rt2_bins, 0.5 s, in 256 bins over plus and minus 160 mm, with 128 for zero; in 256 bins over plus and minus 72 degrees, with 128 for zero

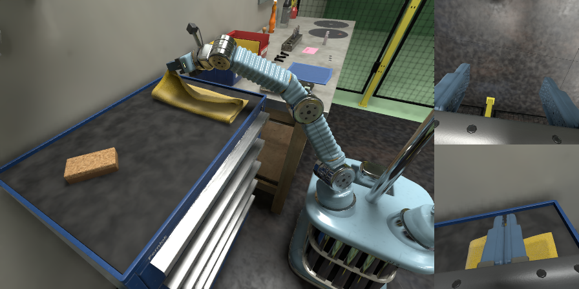R 218 -838 1065, -4 -94 -35, -100 4 1, 4. L 424 202 948, 0 0 -100, 0 100 0, 94. Camera 781 -333 1346, -65 -38 -66, -49 87 -2

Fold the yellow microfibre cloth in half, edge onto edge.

0 118 122 120 129 128 126 241 128 128 128 128 128 128 0
